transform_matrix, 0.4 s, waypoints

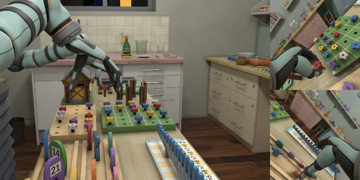R 430 -183 198, 0 0 -100, 100 0 0, 81, tips 13 -10 103, 18 89 104, 3 90 105. L 475 350 85, -1 0 -100, -100 -8 0, 20, tips 13 -24 104, 20 -57 105, 6 -57 105. Base. Camera 424 -813 334, 15 96 -22, 99 -15 0
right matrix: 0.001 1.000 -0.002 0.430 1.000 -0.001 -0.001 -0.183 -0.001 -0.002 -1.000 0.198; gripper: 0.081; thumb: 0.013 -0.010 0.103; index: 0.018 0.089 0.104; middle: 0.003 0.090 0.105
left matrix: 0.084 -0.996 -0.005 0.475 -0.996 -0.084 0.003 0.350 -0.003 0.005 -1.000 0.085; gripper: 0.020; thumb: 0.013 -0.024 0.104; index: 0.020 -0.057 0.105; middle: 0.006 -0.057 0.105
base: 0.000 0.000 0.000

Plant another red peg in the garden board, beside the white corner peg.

right matrix: 0.001 1.000 -0.003 0.430 1.000 -0.001 0.001 -0.183 0.001 -0.003 -1.000 0.198
left matrix: 0.158 -0.987 0.000 0.614 -0.987 -0.158 0.003 0.326 -0.003 -0.001 -1.000 0.080; gripper: 0.006; thumb: 0.014 -0.034 0.101; index: 0.019 -0.051 0.103; middle: 0.006 -0.052 0.103
